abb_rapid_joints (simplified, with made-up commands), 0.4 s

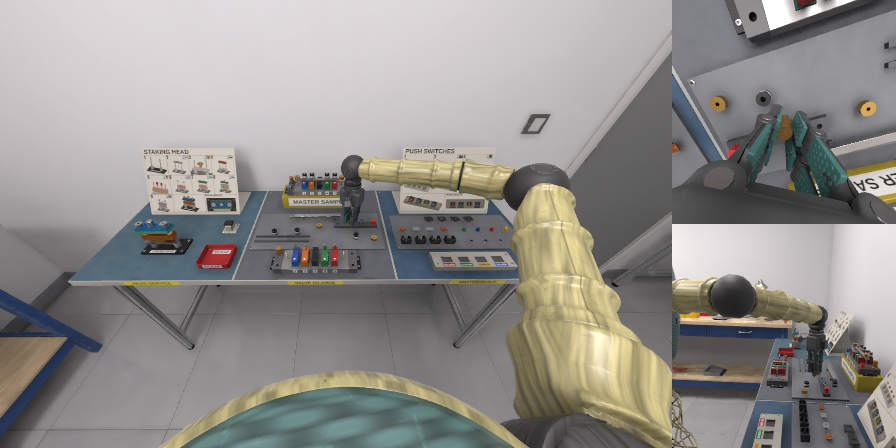R joints 94 41 77 93 -88 -79 -86, 811 -193 77, 1 0 -100, 68 74 1, 16. Torso joints 680. Head -10 42. Camera 133 -15 677, 73 -12 -67, -17 -99 0
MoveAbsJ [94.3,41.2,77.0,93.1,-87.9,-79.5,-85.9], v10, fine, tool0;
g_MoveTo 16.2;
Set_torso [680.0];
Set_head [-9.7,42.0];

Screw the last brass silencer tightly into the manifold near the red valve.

MoveAbsJ [94.8,44.6,76.8,102.7,-89.1,-79.7,-120.7], v200, fine, tool0;
g_MoveTo 9.5;
Set_torso [678.0];
